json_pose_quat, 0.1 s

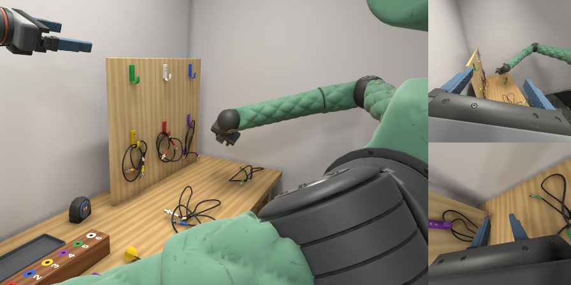R 892 -436 165, 63 -53 -57, -78 -41 -47, 41. L 708 243 538, 18 -98 -7, -94 -15 -31, 110. Base. Camera -21 514 522, 69 -67 -27, -69 -72 5
{"right": {"position": [0.892, -0.436, 0.165], "rotation": [0.023, 0.701, -0.541, 0.464], "gripper": 0.041}, "left": {"position": [0.708, 0.243, 0.538], "rotation": [0.347, 0.481, -0.552, 0.586], "gripper": 0.110}, "base": [0.000, 0.000, 0.000]}

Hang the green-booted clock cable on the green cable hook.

{"right": {"position": [0.858, -0.458, 0.147], "rotation": [0.068, 0.730, -0.552, 0.398], "gripper": 0.047}, "left": {"position": [0.709, 0.243, 0.538]}}
